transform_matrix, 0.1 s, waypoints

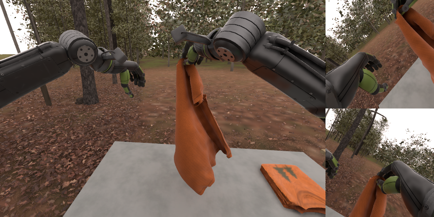R 608 -25 580, 66 26 -70, 71 9 70, 0, tips 18 53 119, 23 61 127, 4 52 124, -13 49 122, -27 52 109. L 609 148 493, 38 -18 -91, -82 38 -42, 49, tips 15 -14 124, 21 -78 125, 4 -78 125, -13 -78 121, -27 -80 109. Base. Head 5 22. Camera 116 9 621, 92 8 -38, 9 -100 0
right matrix: -0.251 0.706 0.662 0.608 0.960 0.094 0.263 -0.025 0.123 0.702 -0.702 0.580; gripper: 0.000; thumb: 0.018 0.053 0.119; index: 0.023 0.061 0.127; middle: 0.004 0.052 0.124; ring: -0.013 0.049 0.122; little: -0.027 0.052 0.109
left matrix: -0.421 -0.825 0.378 0.609 -0.907 0.382 -0.175 0.148 0.000 -0.417 -0.909 0.493; gripper: 0.049; thumb: 0.015 -0.014 0.124; index: 0.021 -0.078 0.125; middle: 0.004 -0.078 0.125; ring: -0.013 -0.078 0.121; little: -0.027 -0.080 0.109
base: 0.000 0.000 0.000
head: 0.088 0.385

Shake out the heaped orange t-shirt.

right matrix: -0.239 0.708 0.664 0.607 0.964 0.089 0.252 -0.024 0.119 0.700 -0.704 0.581; thumb: 0.021 0.079 0.101; index: 0.019 0.031 0.113; middle: 0.004 0.043 0.119; ring: -0.013 0.050 0.122; little: -0.028 0.052 0.109
left matrix: -0.427 -0.818 0.386 0.605 -0.904 0.386 -0.182 0.161 0.000 -0.427 -0.904 0.503; gripper: 0.051; thumb: 0.015 -0.013 0.124; index: 0.021 -0.079 0.125; middle: 0.004 -0.081 0.125; ring: -0.013 -0.081 0.121; little: -0.028 -0.083 0.109
base: 0.001 -0.001 0.001
head: 0.087 0.388
